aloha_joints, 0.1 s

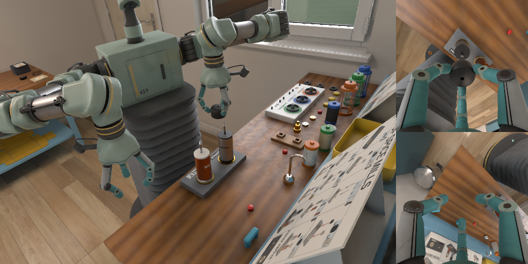R joints 105 44 -89 94 -123 124 71, 515 -260 235, 0 0 -100, -43 90 0, 60, tips 0 -38 146, 33 19 146, -33 19 146. L joints 106 31 -83 119 -111 119 46, 389 102 248, 0 0 -100, 100 -7 0, 46, tips 0 32 146, 26 -15 146, -27 -15 146. Torso joints 324. Base. Camera 1023 -326 680, -73 39 -56, 54 84 -11
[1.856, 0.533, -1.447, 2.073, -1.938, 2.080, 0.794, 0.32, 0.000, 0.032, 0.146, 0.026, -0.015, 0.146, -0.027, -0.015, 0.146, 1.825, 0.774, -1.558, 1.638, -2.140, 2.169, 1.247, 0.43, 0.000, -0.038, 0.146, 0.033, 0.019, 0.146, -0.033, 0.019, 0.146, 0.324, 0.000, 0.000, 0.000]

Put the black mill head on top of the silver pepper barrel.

[1.848, 0.557, -1.463, 2.070, -1.949, 2.071, 0.768, 0.22, 0.000, 0.021, 0.143, 0.014, -0.008, 0.142, -0.015, -0.007, 0.142, 1.825, 0.773, -1.558, 1.638, -2.140, 2.170, 1.248, 0.43, 0.000, -0.038, 0.146, 0.033, 0.019, 0.146, -0.033, 0.019, 0.146, 0.324, 0.000, 0.000, 0.000]
